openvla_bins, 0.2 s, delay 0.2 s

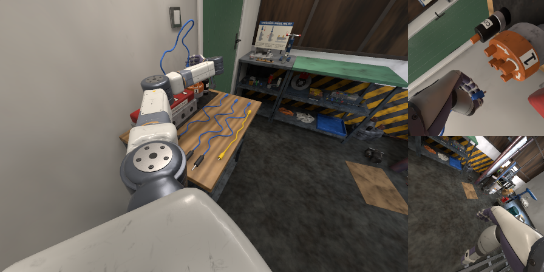R 522 221 267, 0 73 69, 90 -30 32, 96, tips 15 -12 123, 21 106 124, 4 106 125, -13 107 122, -28 104 102. L -95 -396 787, -95 -9 30, -30 57 -76, 9, tips 17 -34 123, 20 -60 125, 4 -57 125, -12 -50 120, -28 -54 109. Base. Head 64 43. Camera 482, 0 -73 -69

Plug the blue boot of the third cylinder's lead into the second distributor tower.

128 128 128 128 128 128 255 128 128 128 128 128 128 128 128 128 128 128 128 128 128 128 128 134 134 132 131 122 0 128 128 128 128 128 128 128 128 128 128 128 128 128 128 128 128 128 128 128 128
